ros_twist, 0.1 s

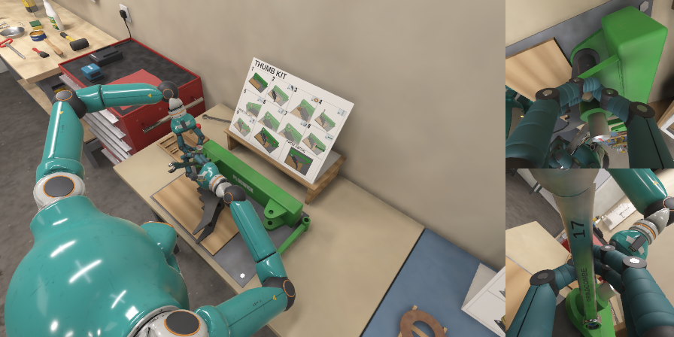R 394 214 183, 0 100 -1, 62 1 79, 0, tips 0 -1 142, 12 2 145, -12 4 145. L 472 271 128, -1 -42 -91, 92 -36 16, 0, tips 0 10 145, 12 4 141, -12 -15 147. Base. Camera 60 -404 900, 48 44 -75, 68 -73 0

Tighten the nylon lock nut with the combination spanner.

right_twist: {linear: {x: 0.133, y: -0.004, z: 0.092}, angular: {x: -0.02, y: 1.72, z: 0.00}}
right_gripper: {position: 0.000}
right_thumb: {thumb_x: 0.000, thumb_y: -0.023, thumb_z: 0.012}
right_index: {index_x: 0.000, index_y: 0.020, index_z: 0.008}
right_middle: {middle_x: 0.000, middle_y: 0.022, middle_z: 0.011}
left_twist: {linear: {x: 0.000, y: 0.000, z: 0.000}, angular: {x: 0.02, y: -0.40, z: 0.00}}
left_gripper: {position: 0.000}
left_thumb: {thumb_x: 0.000, thumb_y: 0.000, thumb_z: 0.000}
left_index: {index_x: 0.000, index_y: 0.000, index_z: 0.000}
left_middle: {middle_x: 0.000, middle_y: 0.000, middle_z: 0.000}
cmd_vel: {linear: {x: 0.000, y: 0.000}, angular: {z: 0.00}}
